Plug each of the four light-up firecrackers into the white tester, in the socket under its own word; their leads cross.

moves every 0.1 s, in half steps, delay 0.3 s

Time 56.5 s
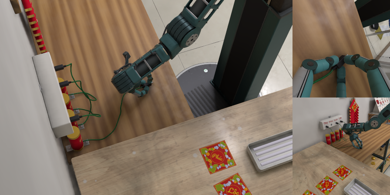C562 R501870462556578529574469440014t500485652i513507653m485508652e533800472

R501502501
R501494501m506496497
R496482498t500504498
R489472494t500505497i497498498m507496496
R488472493t500507497i498499499m509494496
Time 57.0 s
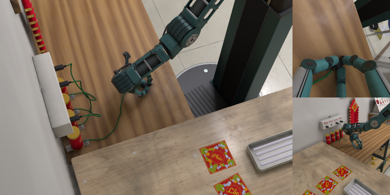C562 R502870462556578529574469440011t500485652i509505652m486508652e533801473

Rt500508497i497498499m510493495
R497496500t500509496m511493494
Rt500510495i496497498m512492493
Ri495497497m513491492
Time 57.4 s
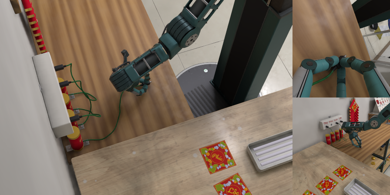C562 R500865461556578529574469440008t500486652i505503650m486508652e532800472

Rt500511494m514490491
R496494496494510503500t500512494i494497496m514489491
R483482488484532507500t499513493m515488490
R472472482477548511500t499514493i493496496m516487489
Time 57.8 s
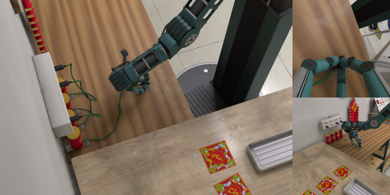C562 R500865461556578529574469440006t500486652i504502650m487508652e532800472

R470468476471552513500t499514492i493496496m517486488
R471474475468552513500t499515491m518486487
R475482474467550514500t499516491i492495495m519485486
R478488474468550516500t499517490i491495494m520484485
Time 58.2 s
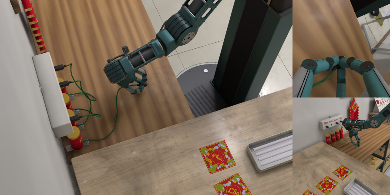C562 R496861457555583505559465428005t500486651i503502649m487508651e530801477

R481490474470550515500t499518490m520483484
R484488474468552513500t499518489i490494493m521482483
R487484474470554512500t499519489i489494493m522482483
R488478476473554509500t499520488i489493492m523481481
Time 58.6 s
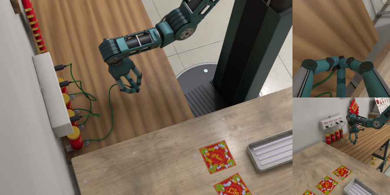C562 R490857450540585466535452420005t500487651i503502649m487508651e533806485

R491474476474554505500t499521488i488493492m524480481
R492470474474556502500t499522487m525480479
R492466477476556501500t499523486i488493492m526479478
R492462477476556498500t499523485i487493491m526478477
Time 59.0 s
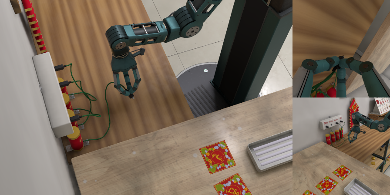C562 R486853444514577438508437423004t500487651i503501649m487507651e541811491

R491458478476558495500t499524484m527478475
R489454477476558492500t499525483i486492490m528477474
R488454478476556489500t498525484m528477474
R487452480478556488500t498525484i487493491m528477474
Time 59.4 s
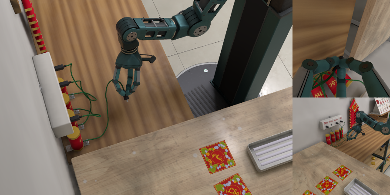C562 R484845439485565425478424438004t500487651i502501649m487507651e548815494

R485452478478556485500t498525483m529476473
R482452478476554484500t498526483i488493492m529476473
R475454479475554485500t498526483m529476473
R468458478476554484500t498526483i489494493m529476473
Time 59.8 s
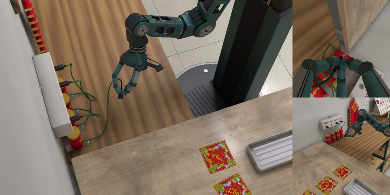C562 R481834434459555427452419466004t500487651i502501649m487507651e551816494

R463464478475554482500t498526483m529476472
R456472476475554482500t498526482i490494493m529475472
R450478476475554479500t498526482m529475471
R444482476475554479500t498526482i491495494m529475471
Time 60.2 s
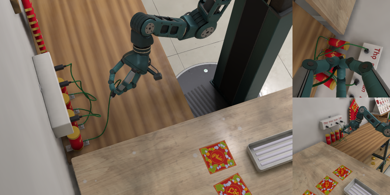C562 R474825430438550439436423503003t500487651i502501649m487507651e550815491

R437486474472552479500t498526482m529475471
R430488475471550481500t498528481i489494493m531474469
R421486480470548479500t498531478i486492490m534473464
R433488486472538482500t498533474i482490486m537472459
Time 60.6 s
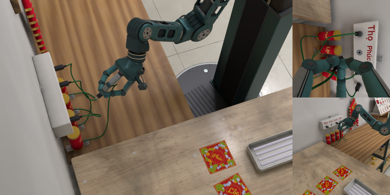C562 R463820425425550458435437542003t500487651i502501649m487507651e544811485

R462494495483520491500t498535472i481489485m538471456
Rt498534472m538471455
Rt498531477i484491488m534472462
Rt498526482i491495495m529474471
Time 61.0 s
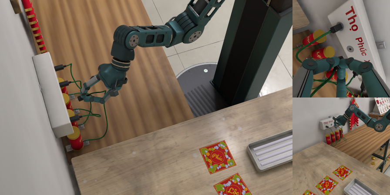C562 R448818421421554471445457571003t500488650i502501649m488507651e536806481

Rt498524484i495498498m527475473
Rt498527482i496498498m530473469
R489500494498502510500t498527481m530473468
R479500489494504520500t498527481m530473468
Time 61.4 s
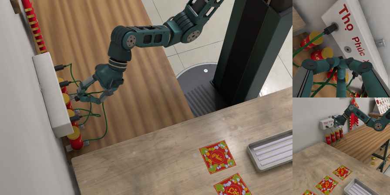C562 R448818421421554471445458572003t500488650i502501649m487507651e536806481

R479502489494504517500t498527481m530473468
R482500492t498529480i494497497m532472466
R485500492t498527481i495498498m530473468
R485502495t498527481m530473468
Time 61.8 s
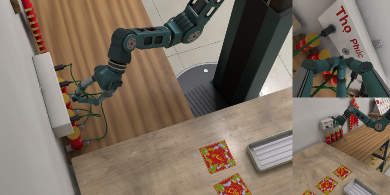C562 R445818420416546471450455574003t500487650i502501649m487507651e538807481

R486502497t498523485i478487478m527478476
R486502497t498527482i485491487m529474471
R485504495t498530478i482490484m534472464
R483508494t498533475i480488482m536471459
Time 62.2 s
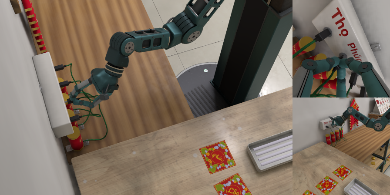C562 R442818418415545472451455575003t500488650i502501650m487507651e536806480

R480508494t498534474i478487480m537471459
R480508494t498532477m535472463
Rt498531477m535472462
Rt498531477m535472462
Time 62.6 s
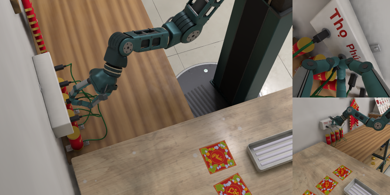C562 R442818418415545472451455575002t500488650i501501648m487507651e535805480

Rt498531477m535472462
Rt500530478i470483467m538478465
hold
R487508495
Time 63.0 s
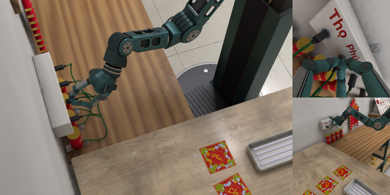C562 R441818418415544472451455575002t500488650i501501648m487507650e535805480

R494506497i472484470
R499506499
R503504500t500524484i481489480m531482474
Rt500509496i495497496m512493493
Rt500496501i509505504m496502501
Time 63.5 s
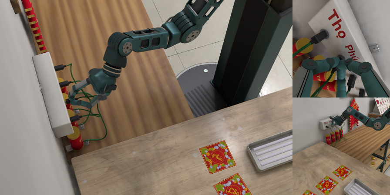C562 R441818418415544472452455575003t500489649i495497644m489506650e535805480

Rt500491502i519511507m492505502
Ri520512507m493504502
Ri517510506
Rt500498501
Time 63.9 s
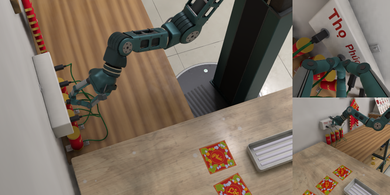C562 R441818418415544472451455575005t500486650i497498644m487507651e535805480

Rt500499501
R501500501500500503500i502501501
R506506503497500514500
R511512503491498528500
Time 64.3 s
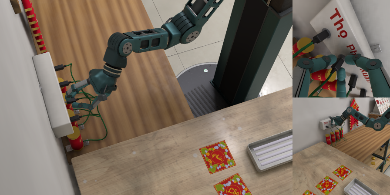C562 R441818418415545472451455575024t500480652i516510652m482510652e535805480

R515516505488498534500
R515516505487498536500
R514516506486498538500
R514518506487498536500i501500500
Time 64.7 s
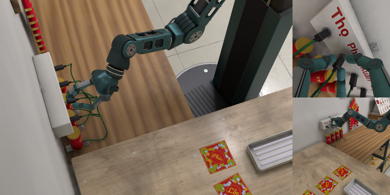C562 R443820419410532469457452576025t500479652i518510652m482511652e542810484

R507512504492500524500
hold
R500500500
Rt500502500i498499500m502499500
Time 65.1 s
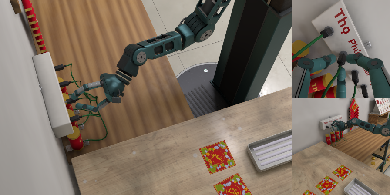C562 R445822420406506467469450580025t500479652i518510652m482511652e550815488

Rt500505500i496497500m504497500
Rt500505500
Rt500505500i496497500m505497500
Rt500505500i495497500m505497500
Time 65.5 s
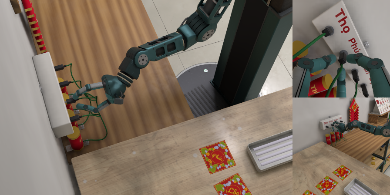C562 R445822420406504467470450581024t500480653i518510652m482510653e550815488

Rt500505500m505497500
Rt500501499i499499499m501499499
Rt500505497i493496495m508496495
Ri492496495
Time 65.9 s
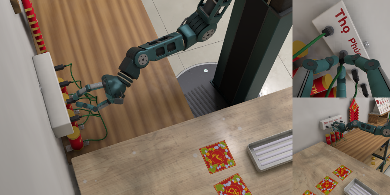C562 R445822420406504467470450581013t500486653i513508653m487507653e550815488

R497496500t500506498i492496497m508496497
R494490497
R490492495
R483496494t500505498i495497498m507496497
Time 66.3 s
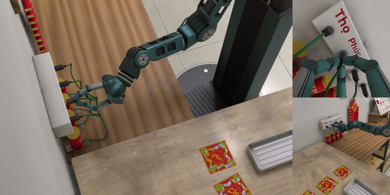C562 R446822420406504467470450581006t500488651i509505650m490506651e550815488

R479500492t500506497i494497497m508495496
R478500491i493496496m509495495
R476500492t500507496i492495495m510494494
R475500491
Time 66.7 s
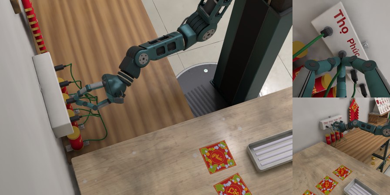C562 R446821420406504467469450581004t500489652i508505651m490506652e550814488

R473500489t500509496i490494495m512493494
Rt500509496i489494494m513492493
R478502491t500510495i488493493m514492492
Rt500511494i487492492m515491491
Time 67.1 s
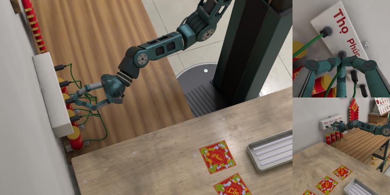C562 R444821420406504467470450581004t500490651i508505650m490506651e549814487

Rt500512494i486492491m516491490
Rt500512493i485491490m517490489
R485500492t500513493i484491490m518490489
R490500495i483490489m519489488
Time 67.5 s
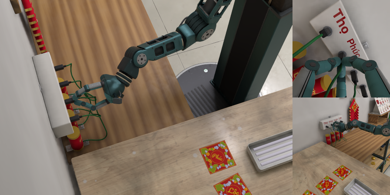C562 R444821420406504467470450581004t500490651i508505650m490506651e548814487

R496498496t500514492i482490488m520488487
R500498497t500515492i481489487m521488486
Rt500516491i480488486m522487485
Ri479488485m523487484
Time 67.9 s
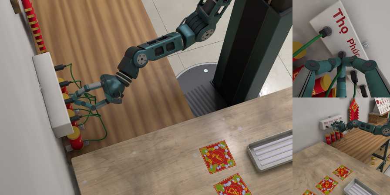C562 R444821420406504467470450581003t500491651i508505650m491505651e549814488

Rt500517490i478487484m524486483
Rt500518489i477487483m525486481
Ri477487482
Rt500513492i483490487m519489486
Rt500501498i496497496m506497495
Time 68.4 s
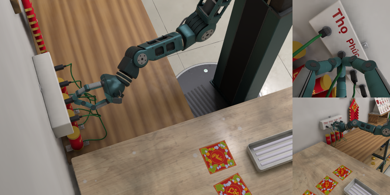C562 R444821420406504467470450581003t500491651i508505651m491505652e549814488

Rt500492501i506504501m495503500
Rt500490502i509505502m493504501
Rt500490502i510506503m492505502
Rt500495501i505503502
Rt500499500i501501500m498501500
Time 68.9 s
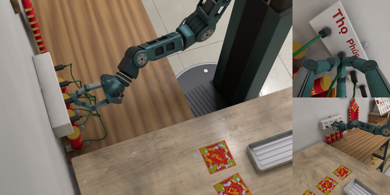C562 R444821419406504467470450581012t500485652i512507651m488507651e549814488

Rt500499500i502501500m498501500
R504498502t500497500i503502500m497502500
R510496505
R522494509i502501500
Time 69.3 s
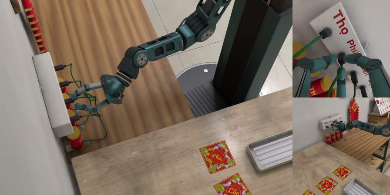C562 R444821419406504467470450581023t500480653i517510653m483510652e549814488

R536488513
R552474517
R564458522t500498500i502501500m499501500
R573452525t500496500i504502500m497502500
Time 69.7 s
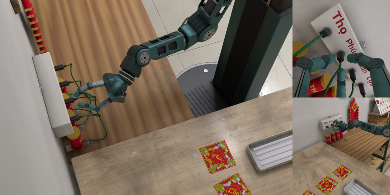C562 R449820421406504467469450581030t500477653i520511653m480512653e553816490

R573452525t500498500i501501500m499501500
R564460522t500494500i505503500m495503500
R552468517t500499500i501501500m498501500
R536478513t500494500i506503500m494503500
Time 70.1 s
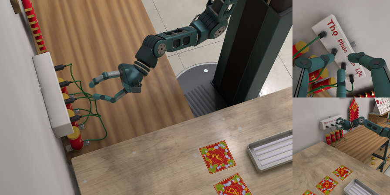C562 R464810426406504467469450581035t500474653i522513653m478513653e564819496

R522486509t500495500m495503500
R511494503
Rm498501500
hold
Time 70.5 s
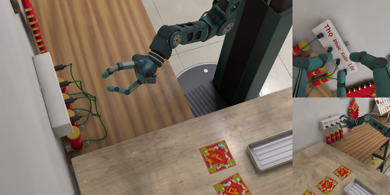C562 R472805429406504467469450581046t500469653i527515653m473516653e569820499

hold
hold
hold
hold
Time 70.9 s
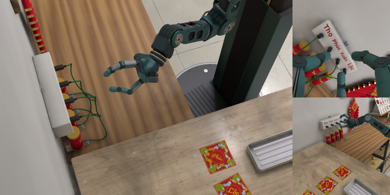C562 R473805429406504467470450581050t500467653i528516653m471517653e570820500

hold
hold
hold
hold
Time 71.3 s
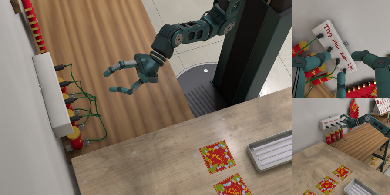C562 R473805429406504467470450581050t500467653i528516653m471517653e570820500

done
